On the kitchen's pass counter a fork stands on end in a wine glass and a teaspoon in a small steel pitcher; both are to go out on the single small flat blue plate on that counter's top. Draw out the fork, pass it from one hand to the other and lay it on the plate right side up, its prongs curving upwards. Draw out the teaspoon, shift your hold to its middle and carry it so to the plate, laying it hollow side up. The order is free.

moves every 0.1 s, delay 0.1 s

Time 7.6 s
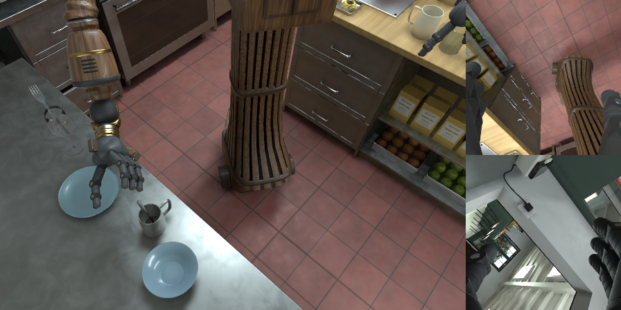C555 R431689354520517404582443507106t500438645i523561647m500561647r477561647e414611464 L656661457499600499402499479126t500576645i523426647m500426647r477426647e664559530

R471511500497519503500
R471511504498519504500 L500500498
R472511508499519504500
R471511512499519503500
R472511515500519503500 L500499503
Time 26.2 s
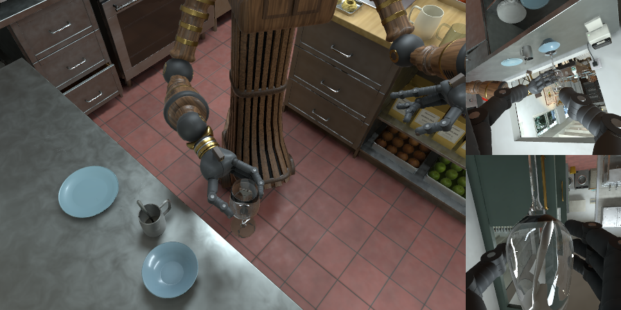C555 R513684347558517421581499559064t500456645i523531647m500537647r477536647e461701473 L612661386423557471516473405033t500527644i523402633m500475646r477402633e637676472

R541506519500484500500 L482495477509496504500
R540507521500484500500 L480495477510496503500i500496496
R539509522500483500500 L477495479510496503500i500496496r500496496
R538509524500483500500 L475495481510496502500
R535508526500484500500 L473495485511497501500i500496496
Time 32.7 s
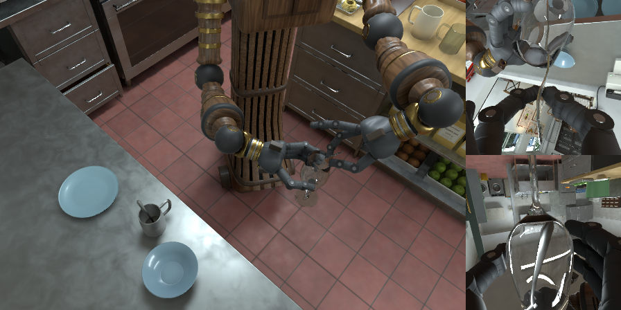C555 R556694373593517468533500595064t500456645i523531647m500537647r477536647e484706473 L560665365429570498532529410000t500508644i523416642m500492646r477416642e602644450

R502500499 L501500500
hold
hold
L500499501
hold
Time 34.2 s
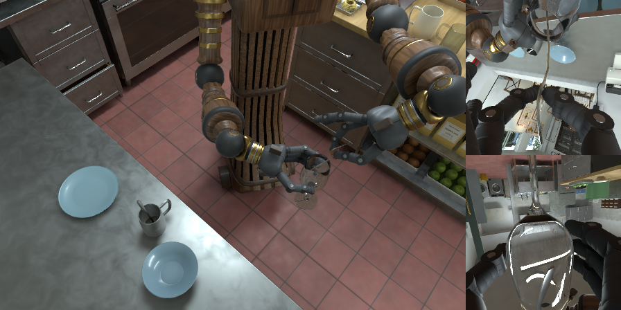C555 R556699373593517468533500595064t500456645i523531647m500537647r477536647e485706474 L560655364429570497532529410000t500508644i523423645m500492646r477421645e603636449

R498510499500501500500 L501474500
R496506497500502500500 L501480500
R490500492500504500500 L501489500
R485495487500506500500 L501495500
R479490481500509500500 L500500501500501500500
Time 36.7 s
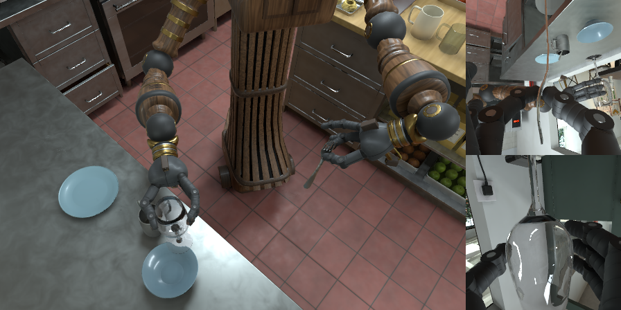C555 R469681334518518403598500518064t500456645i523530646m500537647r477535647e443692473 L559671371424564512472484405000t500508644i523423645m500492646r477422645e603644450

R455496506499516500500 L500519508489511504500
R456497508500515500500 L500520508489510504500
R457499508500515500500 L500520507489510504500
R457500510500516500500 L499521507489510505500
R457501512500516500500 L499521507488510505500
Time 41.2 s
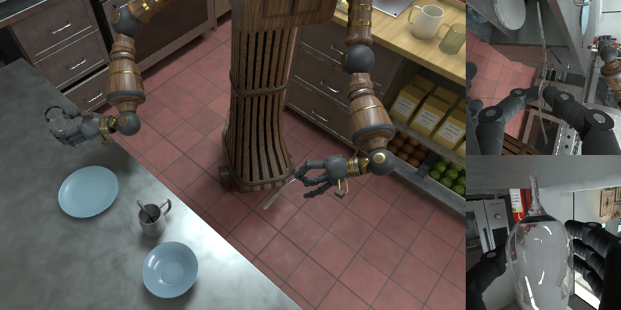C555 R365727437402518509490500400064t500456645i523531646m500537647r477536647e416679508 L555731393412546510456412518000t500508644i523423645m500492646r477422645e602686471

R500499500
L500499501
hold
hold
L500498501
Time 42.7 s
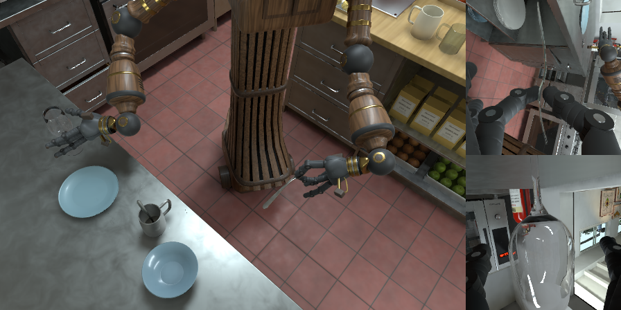C555 R365727436402518509490500400126t500429646i523599632m500572647r477596635e417679508 L555731394412546510456412518000t500508644i523423645m500492646r477422645e602686472

R501499502i500503497r500508493
R504498501 L500499501
R509498498r500503497
R515497497t500499500r500502498
R521496496
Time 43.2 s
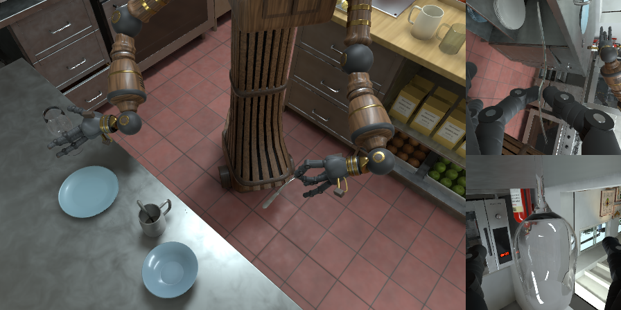C555 R366727437402518509490500400126t500425645i523602629m500574647r477602630e417680508 L555731394412546510456412519000t500508644i523423645m500492646r477422645e602686472

R527495496500500499500r500503497 L501499500
R531494496499500498500
R534494493499499496500 L500499501
R536494489499497492500t500508500m500493500r500502498 L499499501
R539493485498496489500t500512500m500488500
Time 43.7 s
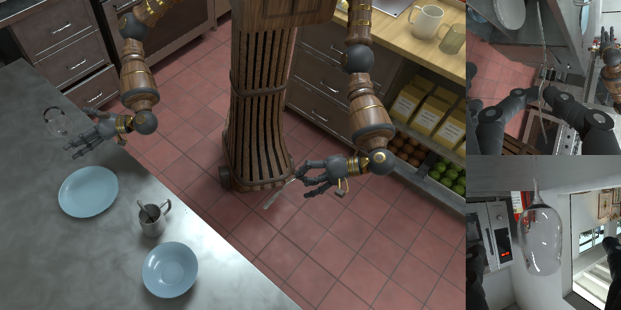C555 R382724434403521508491500400126t500424645i523602629m500574647r477601631e421685508 L555731394412546510456412519000t500508644i523423645m500492646r477422645e602686471

R541492482498495487500t500512500m500489500
R542493480498494485500t500510499m500489499 L500500500
R542492481498492484500t500508500m500489500
R541492482498491484500t500506500m500489500
R540493482499491484500t500506500m500488500 L499499501
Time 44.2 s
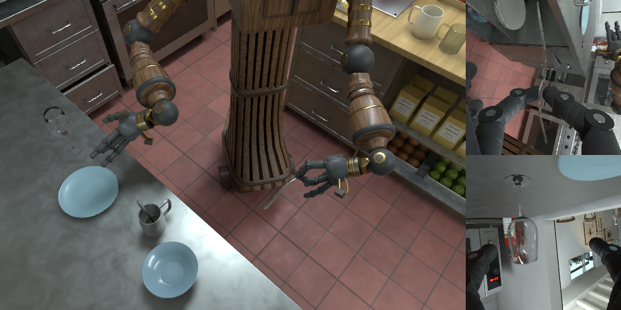C555 R404721423411545496502497400101t500439645i523602629m500557647r477600631e425688505 L555731394412546510456412518000t500508644i523423645m500492646r477422645e602686472

R539494483500491485500t500506500m500488498
R539495484501490485500t500507500m500488494
R540495485501490485500t500508500m500488488
R540495487501490485500t500509500m500488486
R539496488502490485500t500509497m500490490
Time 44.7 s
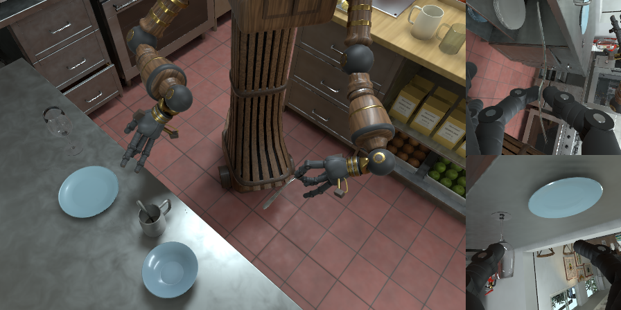C555 R427718413429569482519494402074t500447645i523602629m500538641r477600631e429691499 L555731394412546510456412519000t500508644i523423645m500492646r477422645e602686472

R538497489503489485500t500509493m500490494
R538499489503489485500t500509490m500490498 L501500500
R538500489504490485500t500510488m500494499
R537501490504490485500t500512489m500495500 L500499500
R535502491505491485500t500510492m500496500
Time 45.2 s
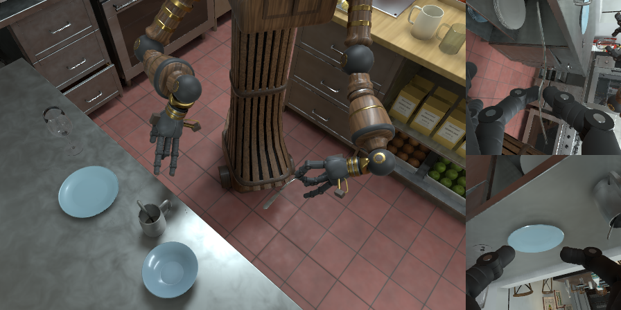C555 R448718407455586475536492407045t500462637i523602629m500524631r477600631e435695493 L555731394412546511456412518000t500508644i523423645m500492646r477422645e602686472

R535503491506491485500t500508496m500497500 L500499501
R536504489506491485500t500506499 L501500500
R535506489506491485500t500505500
R534507490506492485500t500504500m500498499
R533507492507492484500t500505499i500497503m500495498r500501499
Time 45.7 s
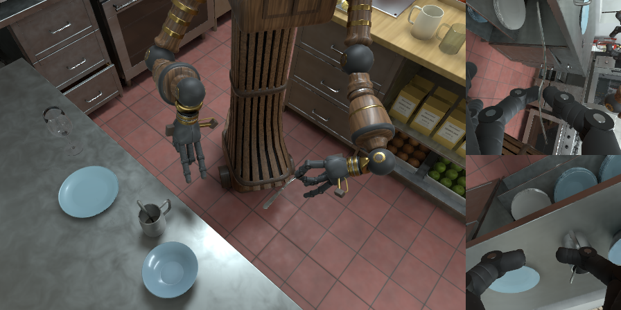C555 R468720401485597480549489413029t500473629i523602629m500520631r477600631e444699485 L555731394412546510456412518000t500508644i523423645m500492646r477422645e602686472

R532506493507493484500t500502500i500501500m500499500r500503498
R532506492507493485500t500502499i500499501m500496499r500502499
R533507491507494485500t500502500i500501499m500503501r500503497
R534507491507494484500
R535506490506494483500t500501501i500503497
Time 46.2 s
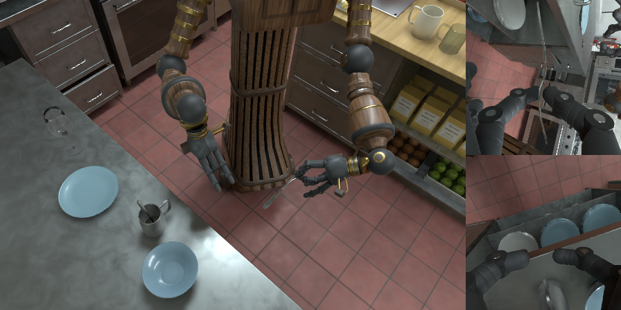C555 R487724397516599493556485419022t500477628i523600631m500517630r477602630e455700476 L555731394412546510456412519000t500508644i523423645m500492646r477422645e602686472

R536505490506495483500r500503497
R536505490506496483500
R537505489505497483500i500504497
R538505489505497483500
R540504489505498483500i500503497
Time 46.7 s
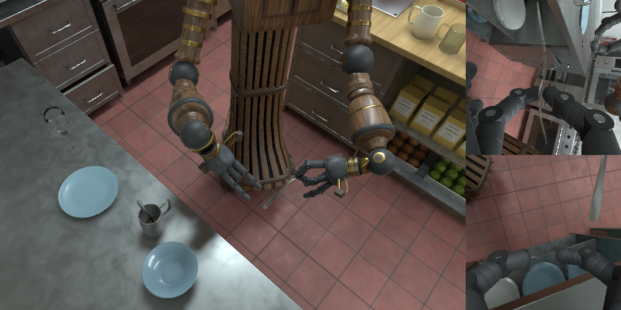C555 R507727391546589506557476422025t500478629i523600631m500520630r477600631e466700468 L555731394412546510456412519000t500508644i523423645m500492646r477422645e602686472

R540502491505498483500i500501499 L500499501
R539502491505499484500
R535502491505500485500 L499499499
R530502492504501487500
R523501495503501491500
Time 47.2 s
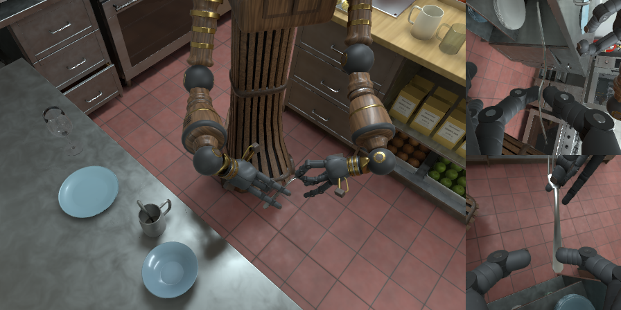C555 R529729386570569517551467421025t500478629i523603629m500520630r477600631e478698460 L555731394412546510456412519000t500508644i523423645m500492646r477422645e602685471

R515499498502500494500
R509498499501500496500
R504499500
hold
hold
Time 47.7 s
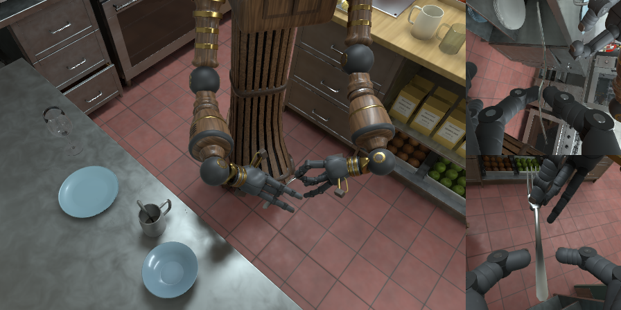C555 R537729384577561519547465419025t500478629i523603629m500520630r477600631e482697458 L555731394412546510456412519000t500508644i523423645m500492646r477422645e602686472

hold
hold
R500499502
R499499502 L500499501
R500500501 L501500500
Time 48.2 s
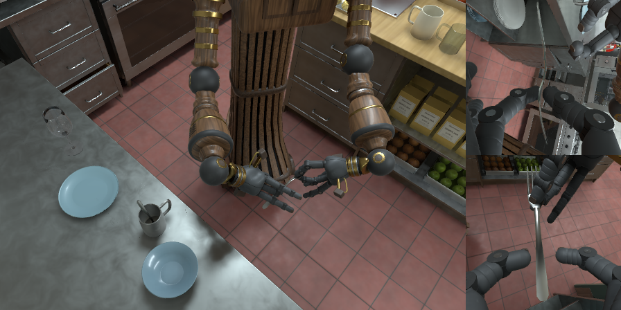C555 R537729384577561518547465419025t500478629i523603629m500520630r477600631e482697458 L555731394412546511456412519000t500508644i523423645m500492646r477422645e602686472

R501500499
hold
hold
R501501502t500502499m500498500r500502498
R503504502501500501500i500498501m500497499
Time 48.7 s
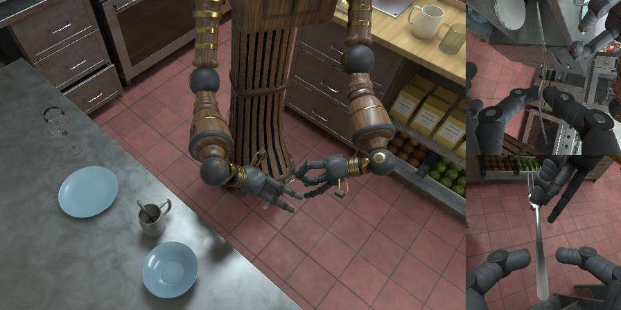C555 R537729384577561519547465419025t500478629i523603629m500520630r477600631e482697458 L555731393412546510456412518000t500508644i523423645m500492646r477422645e602686472

R506507502t500502500i500499500m500498500
R509510502501499501500t500502499i500499501m500497499r500502498
R511513503501499501500t500501500i500501499m500500501r500503497
R511512503t500501499i500500501m500497499r500502498 L500499500
R509510502t500500501i500501500m500501501r500504496
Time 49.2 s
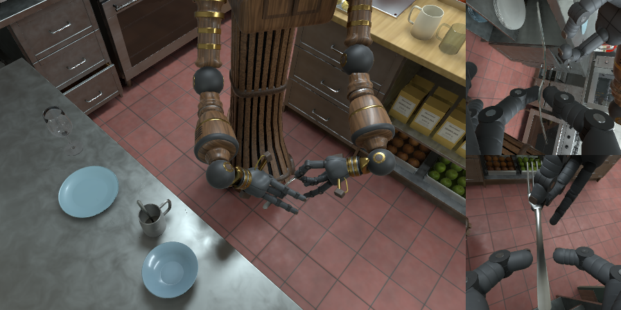C555 R541734385576561520548467419020t500480628i523602629m500517630r477599632e485697458 L555731394412546510456412518000t500508644i523423645m500492646r477422645e602686472

R507508502
R504505501r500504496
R502502502
R501500501500500500500 L500499501
R499500500 L499499500
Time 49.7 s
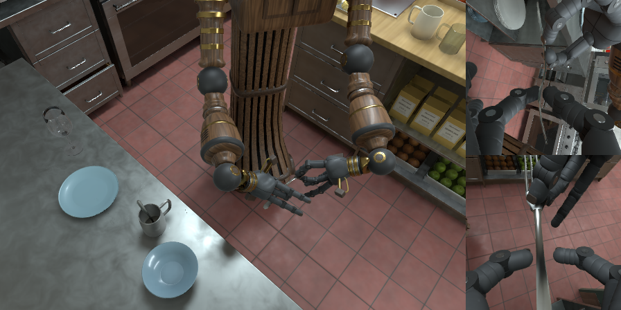C555 R545738385576562521549467419020t500480629i523601630m500518631r477599632e488697458 L555731394412546510456412518000t500508644i523423645m500492646r477422645e602686472

hold
Rt500505500m500496500r500504497
Rt500506500m500495500
Rm500495500 L500499501
Rt500504500m500495500
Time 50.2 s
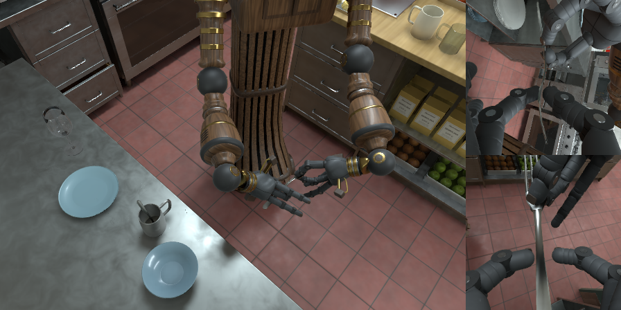C555 R544738385576562521549467419015t500483629i523601631m500515631r477601631e488697458 L555731394412546511456412519000t500508644i523423645m500492646r477422645e602686472

Rt500503500m500495500
Rt500503500m500495500 L501500500
Rt500501499m500495500
R500499501m500498499
Rt500502497i500499500m500495496r500498502 L500499501
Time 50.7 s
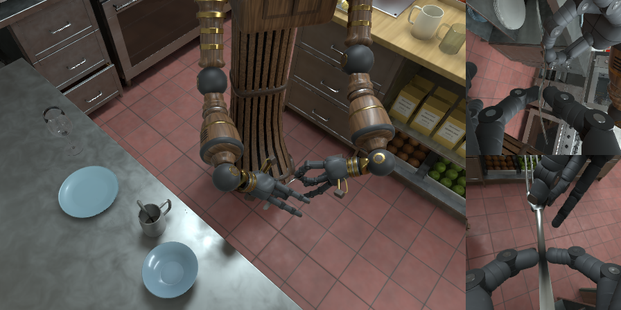C555 R544738385576562521548467419006t500486630i523601631m500510631r477602629e488697458 L555731393412546511456412519000t500508644i523423645m500492646r477422645e602686471

Rt500503497i500497502r500495504
R501500500t500504498i500496503m500494497r500494505 L501500500
Rt500505498i500498502m500494497r500494505
Ri500498501r500494505 L500499501
R500499501t500504498i500498501r500494505
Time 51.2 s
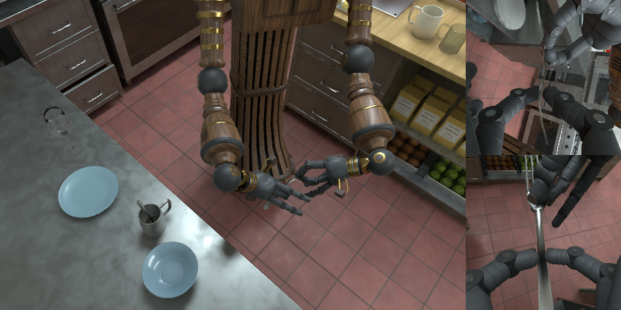C555 R545738385576562521549467419006t500486629i523594637m500509631r477597634e488697458 L555731393412546510456412518000t500508644i523423645m500492646r477422645e602686472

Ri500498501r500494504
R499499500r500497502
Ri500502499
R500500500r500497502
hold
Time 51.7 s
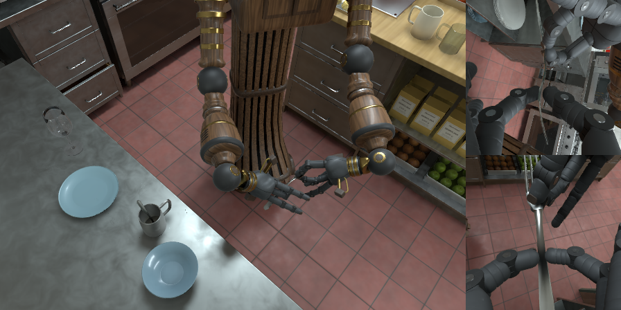C555 R544738385576562521549467419005t500487629i523587641m500509631r477591639e488697458 L555731394412546510456412519000t500508644i523423645m500492646r477422645e602686472

hold
hold
hold
hold
R500499501
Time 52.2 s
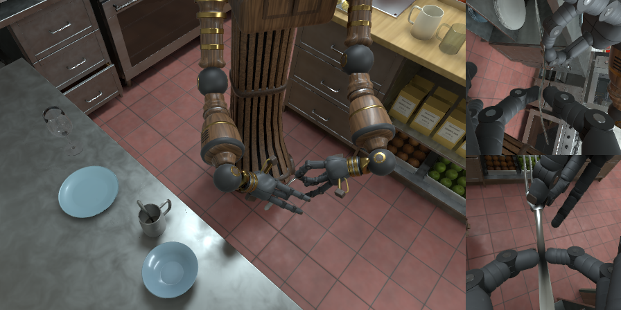C555 R545738385576562521549467419005t500487629i523590640m500509631r477588641e488697458 L555731394412546510456412518000t500508644i523423645m500492646r477422645e602686472

R500499499
hold
R500500499
hold
Rt500503499m500495497
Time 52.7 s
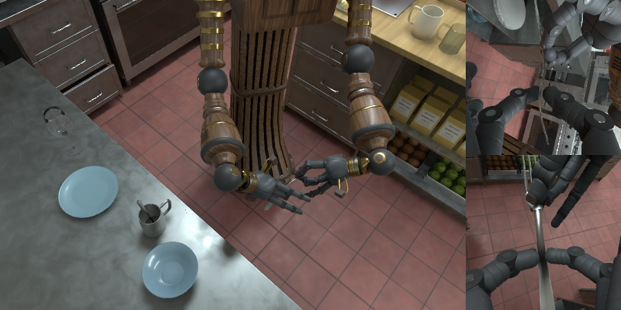C555 R545738385576562521549467419005t500487629i523590640m500509631r477588641e488697458 L555731393412546510456412518000t500508644i523423645m500492645r477422645e602685471

Rt500501500m500498499
Rt500499500i500501500m500501500
Rt500498500m500502500
Rt500496500m500504500
Rt500495500m500505500
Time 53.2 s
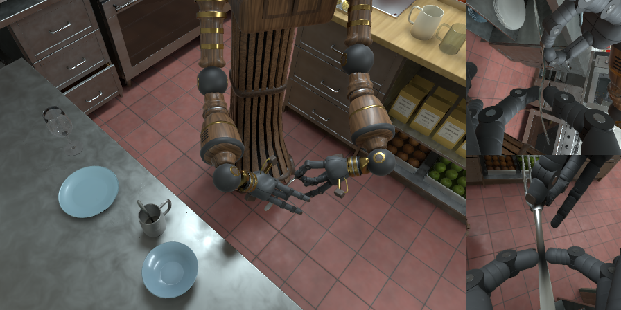C555 R545738385576562521549467419007t500486629i523589640m500510631r477588641e488697458 L555731393412546510456412519000t500508644i523423645m500492645r477422645e602686471

Rt500493500i500506496m500507500r500507495
Rt500495500i500509493r500509493
Rt500498500i500510492r500512491
Ri500505496r500510492
Rt500501500
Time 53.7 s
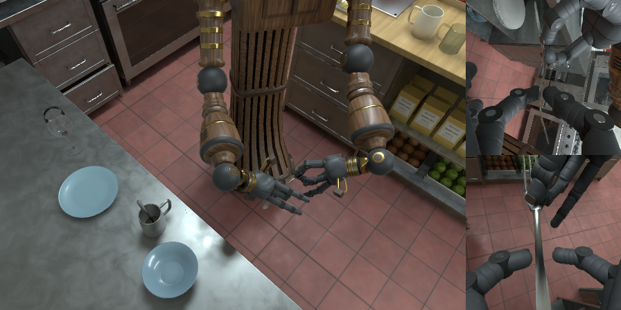C555 R544738385576562520548467419020t500479629i523596635m500517631r477595635e488697458 L554731394412546511456412519000t500509644i523423645m500492645r477422645e602686471

Ri500504497
Ri500504496r500502498 Lt500480489m500532480
hold
R502500501i500504496
R502502501i500504496
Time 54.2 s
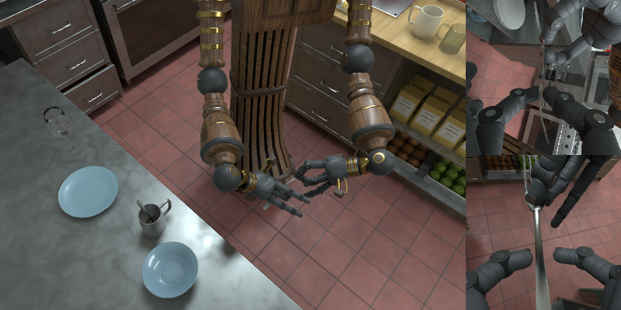C555 R544738385576562521548467419020t500480629i523599633m500518631r477602630e488697458 L555731394412546511456412519000t500508644i523423645m500492646r477422645e602685471

R502503500i500504496
R501502500
R501501500
R501501501
Rt500505500m500495500 L500499501
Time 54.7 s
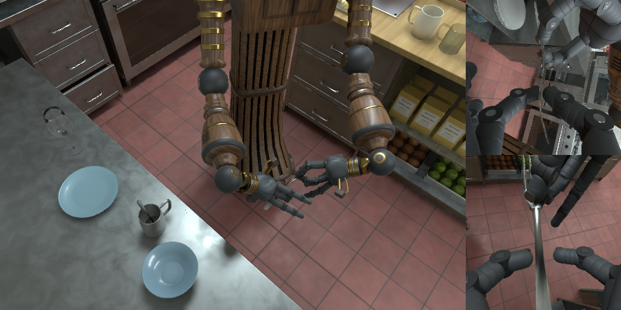C555 R546739385576562521549467419020t500480629i523598633m500518631r477602629e489697458 L555731393412546510456412518000t500508644i523423645m500492646r477422645e602686472

R500499501 L500499500
R499499500t500505500m500495500 L499499499
R499500499t500504500m500494500
Rt500503500m500495500 L499500500
Rt500498500m500494500
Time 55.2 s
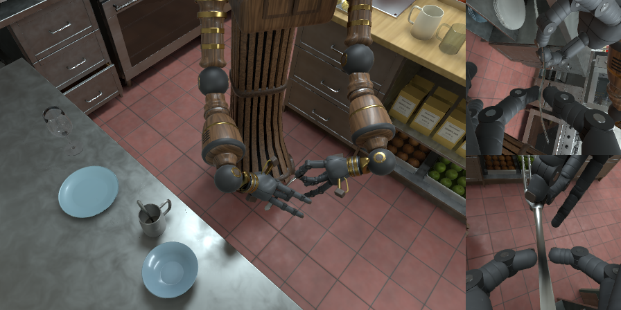C555 R545739385576562521549467419010t500485629i523598633m500512631r477602629e489697458 L555731394412546510456412519000t500508644i523423645m500492646r477422645e602686472

Rt500500499i500504496m500497498
Rt500504497i500502498m500493495r500496504
Rt500508495i500498501m500491493r500494505
Rt500508495i500496503m500490493r500494505
Rt500509496i500495504m500489494r500494505
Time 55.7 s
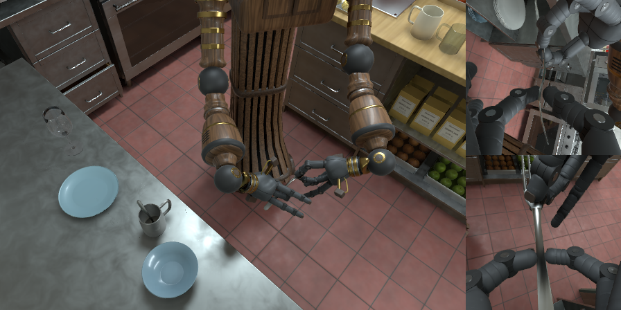C555 R545739385576562521549467419007t500485629i523596635m500509630r477600631e489697457 L555731393412546510456412519000t500508644i523423645m500492646r477422645e602686471

R500499502t500508496i500497502r500494505 L501499502
Ri500498501r500493505
Rr500493505
R502500499i500497502r500496503
Ri500495503r500496503
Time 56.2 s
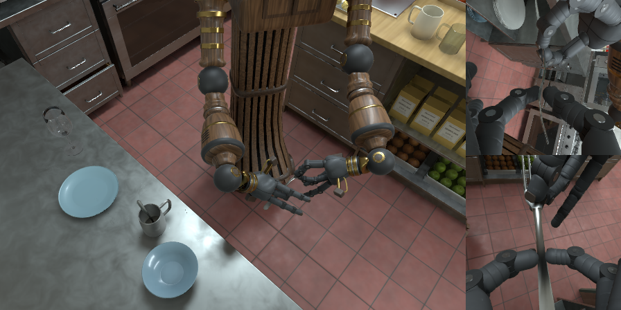C555 R545739385576562521549467419006t500486628i523589640m500509630r477590639e489697458 L555731394412546510456412519000t500508644i523423645m500492646r477422645e602686472

hold
Ri500497501r500499500
Ri500498501
Ri500497501 L499499501
Ri500496502
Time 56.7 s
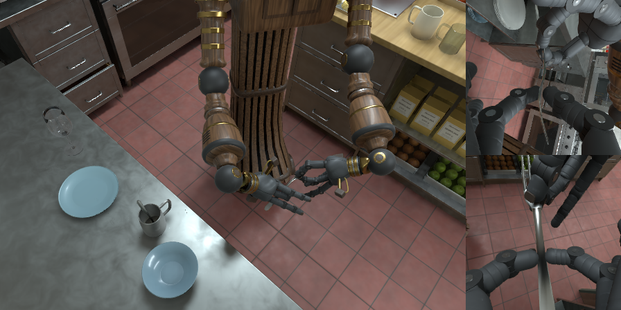C555 R546739385576562521549467419006t500486628i523584642m500509630r477585642e489696457 L555731394412546510456412518000t500508644i523423645m500492646r477422645e602686472

hold
Ri500496502
Lt500484492m500525486
Lt500495498m500509496
Lt500501500m500499500
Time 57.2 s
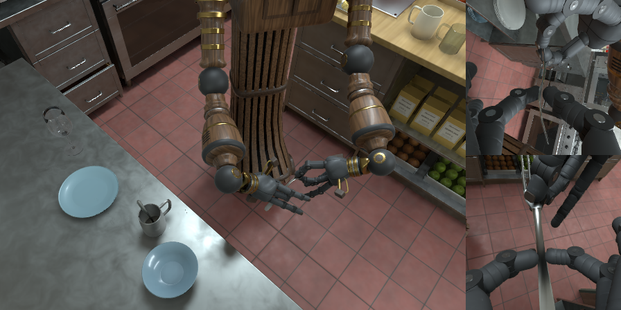C555 R546739385576562521549467419006t500486628i523579645m500509630r477583643e489697458 L555731393412546510456412518000t500509644i523423645m500492646r477422645e602686472

L500499501t500502500m500498500
L499500499t500503500m500497500
Lt500504500m500497500
L499500500t500514500i500489494m500488500r500489494
R500499501 Lt500516500i500483491m500485500r500483491
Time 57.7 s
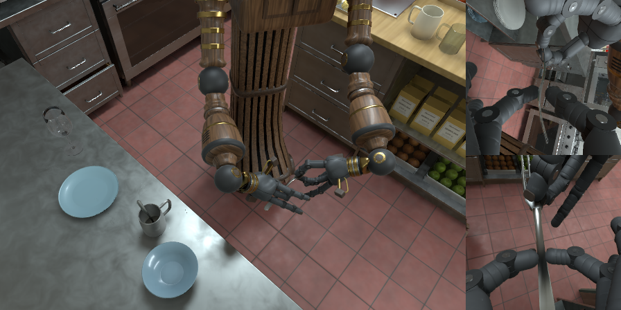C555 R545739385576562521549467419006t500486628i523578645m500509630r477583643e489697458 L555731393412546510456412519006t500512645i523423645m500488646r477422645e602685471

Li500485492m500488500r500485492
Li500485490r500488492
Li500490492r500490492
R501499501 L501499501i500492493
Lr500494495
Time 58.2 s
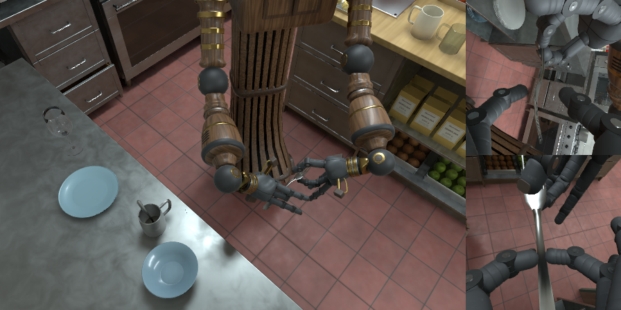C555 R545739385576562521548467419006t500486628i523578645m500509630r477583643e488697458 L555731393412546511456412519035t500527645i523402633m500474646r477404634e602686471

Li500497498
R501500500 L501500500
L502499500
L503498500
L509494501
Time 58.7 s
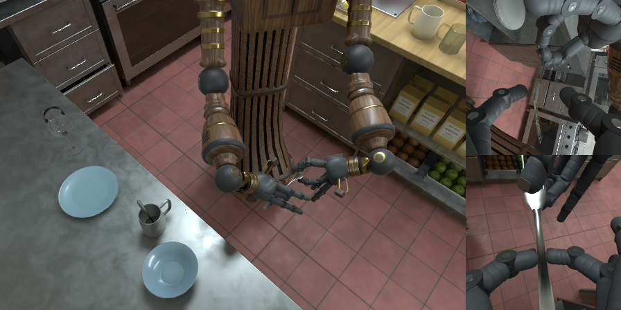C555 R545739385576562521549467419006t500486628i523578645m500509630r477583643e489697458 L555731394412546510456412519035t500528645i523397629m500474646r477398629e602686472

R500499501 L516489503
R500499501 L523485504
R499499500 L527482503
R496498499501502501500 L528482503
R492496497501503502500 L526484504
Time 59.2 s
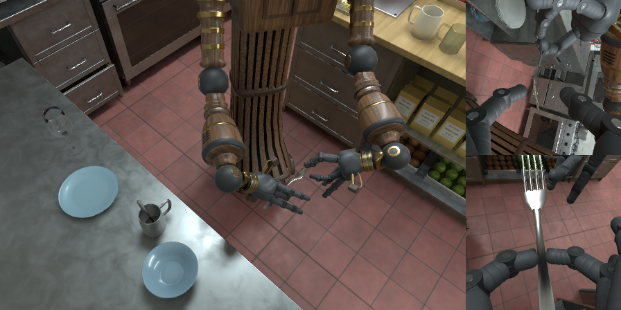C555 R545739385576562521549467419006t500486628i523578645m500509630r477583643e489697458 L565725395412546510456412519036t500528645i523397629m500474646r477398629e607688474

R485494496502506503500 L520487503
R477491494503509504500 L512491502
R469488492504512505500 L505495501
R463485490504514506500 L501499501
R460484491504515506500 L500500501
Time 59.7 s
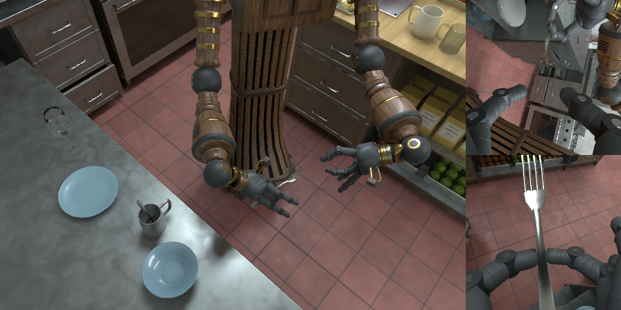C555 R535735382574566513539474411006t500486628i523578645m500509630r477583643e482698459 L574719395412546510456412519036t500528645i523397629m500474646r477398629e612688474

R459484493505516506500
R457483493504517507500
R456484492504517507500 L499499500
R455485492504517506500
R455485493503517506500
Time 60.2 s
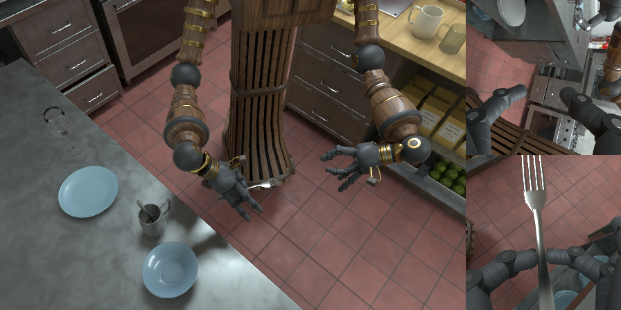C555 R513727377567574497512485402006t500486628i523578645m500509630r477583643e465697463 L575719396412546510456412519036t500528645i523397629m500474646r477398629e612688475

R455485495502517506500 L500500500
R455484497502518506500
R455485498502518505500
R456486497501517505500
R456487496501517505500
